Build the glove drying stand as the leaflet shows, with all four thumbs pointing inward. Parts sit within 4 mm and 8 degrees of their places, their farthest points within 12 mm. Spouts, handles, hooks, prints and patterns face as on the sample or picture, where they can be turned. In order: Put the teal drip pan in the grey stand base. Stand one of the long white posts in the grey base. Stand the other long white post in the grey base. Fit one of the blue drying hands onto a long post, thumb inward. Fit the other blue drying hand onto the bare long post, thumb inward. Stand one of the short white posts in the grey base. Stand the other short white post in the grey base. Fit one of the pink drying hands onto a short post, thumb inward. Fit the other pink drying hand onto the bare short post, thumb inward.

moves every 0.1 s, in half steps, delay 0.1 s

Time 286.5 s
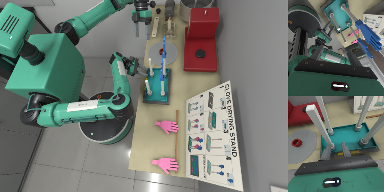C565 R475710379578562490488499401036e452649298 L475651398491583445568465436081e432655489

R471506379492498515500e490480385
R481508376493500517500e481482381
R493510374495502516500e471490375
R504512377500504516500e461490373
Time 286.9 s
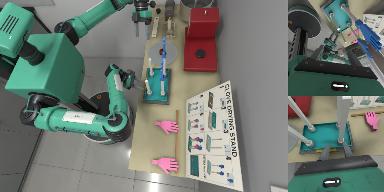C565 R469711354571569488491493401044e450645274 L475651398491583445568465436081e432655490

R517512380501506515500
R527514381504508512500
R536518385506510511500e438502386
R543520390508512511500e437504404
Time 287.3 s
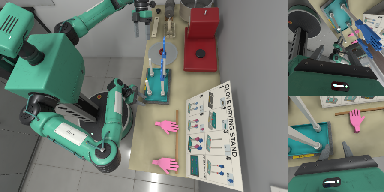C565 R472714328563576487488493401044e440644247 L475651398491583445568465436081e432655490

R548522399509512509500e441510420
R548524413510510506500e450510436
R543524432509508504500
R532524451506506503500
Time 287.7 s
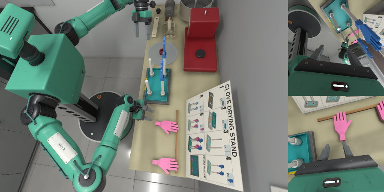C565 R484720304556582488480499402044e425645227 L475651398491583445568465436081e432655490

R521520471503504501500
R511512487
R503506496
R498500501500500500500
